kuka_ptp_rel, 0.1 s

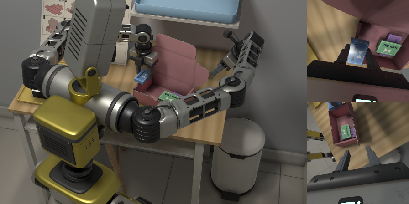R joints 92 35 -95 50 129 -84 -77, 572 -207 205, -8 58 -81, 100 0 -10, 45. L joints 79 23 -86 84 80 -89 61, 487 81 108, 0 0 -100, 1 -100 0, 44. Torso joints 374. Base. Camera -767 -771 1457, 59 38 -71, 53 -85 -1

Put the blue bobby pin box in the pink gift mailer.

L: PTP_REL {A1 0.03, A2 -2.51, A3 0.12, A4 -2.39, A5 -0.18, A6 -0.12, A7 0.10}
L: GRIP(33.8)
